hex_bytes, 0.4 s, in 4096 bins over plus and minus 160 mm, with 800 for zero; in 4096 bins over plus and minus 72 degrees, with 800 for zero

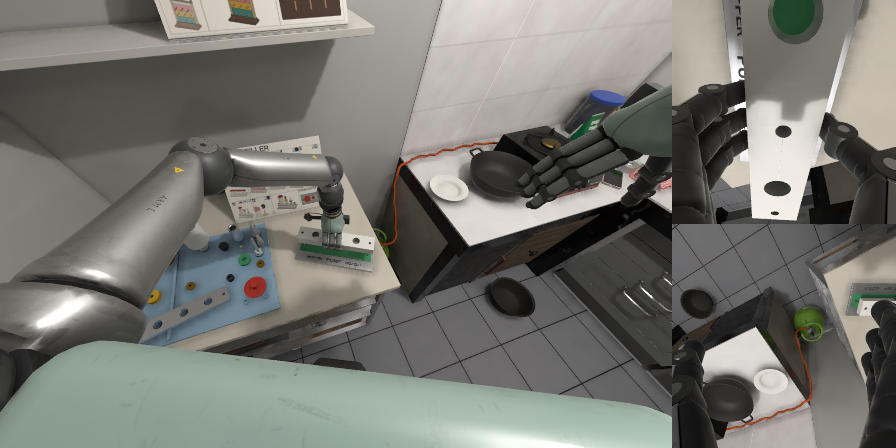R 376 247 243, 0 100 0, -99 0 10, 126, tips 0 -75 145, 23 74 147, 0 74 147, -23 74 147. L -3 687 447, 6 100 -2, 18 1 98, 48, tips 0 33 144, 23 -32 146, 0 -33 146, -23 -33 146. Base. Camera 1607, 0 80 60, 100 0 0

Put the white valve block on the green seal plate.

8008008008008008000008008008008008008008008008008008008007F97F3832800800800BC5800800800800800800800800800800800800800800800
